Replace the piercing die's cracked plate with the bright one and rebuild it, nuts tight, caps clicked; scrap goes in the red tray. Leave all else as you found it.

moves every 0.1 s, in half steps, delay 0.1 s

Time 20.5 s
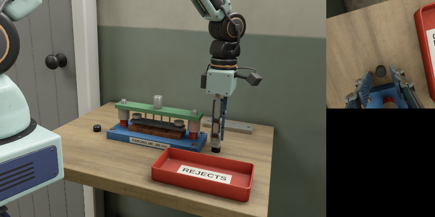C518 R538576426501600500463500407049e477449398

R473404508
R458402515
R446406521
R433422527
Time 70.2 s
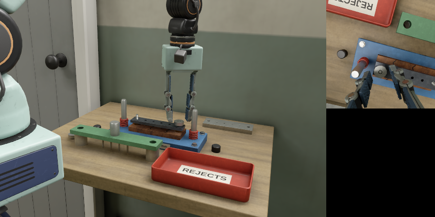C518 R513570436500600500401500485039e463440396

R500508500
hold
hold
R500500500500500500461
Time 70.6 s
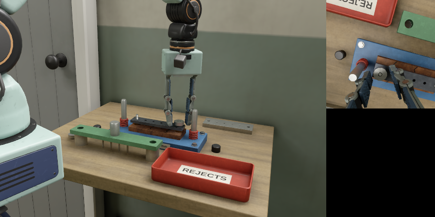C518 R513571436500600500401500485039e464440396

hold
hold
hold
hold
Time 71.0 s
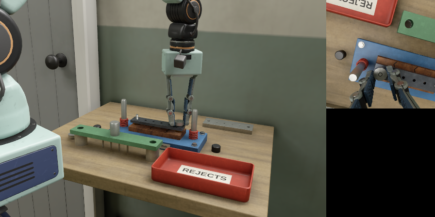C518 R513571436500600500401500485027e464440396

hold
R498500501500492500500e506500492
R498500501500454500500e514498485
R498500501500412500500
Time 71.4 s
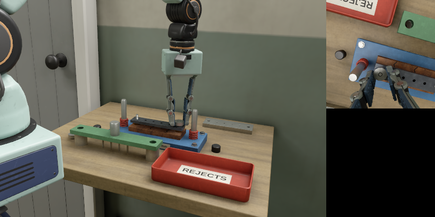C518 R513571436500600500402500478026e465440395

R498500499500394500500
R498500499501390502500
R498500499499390502500
R498500499498390501500
